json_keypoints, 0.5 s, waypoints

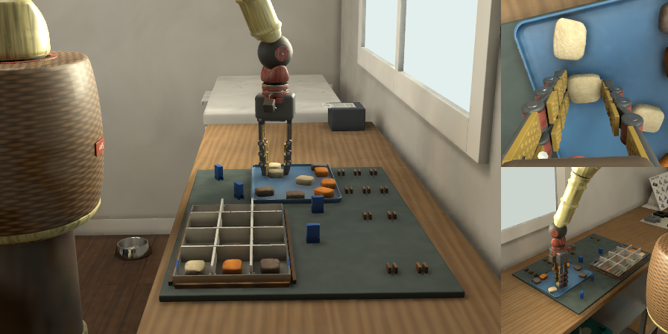R 566 245 43, 0 0 -100, 99 -13 0, 38. Camera 583 -1283 487, -5 96 -28, 100 5 -2
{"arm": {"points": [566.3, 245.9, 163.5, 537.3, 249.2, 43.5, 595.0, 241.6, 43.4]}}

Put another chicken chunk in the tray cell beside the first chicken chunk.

{"arm": {"points": [544.8, 172.3, 209.0, 518.9, 182.5, 88.9, 571.3, 161.3, 89.1]}}
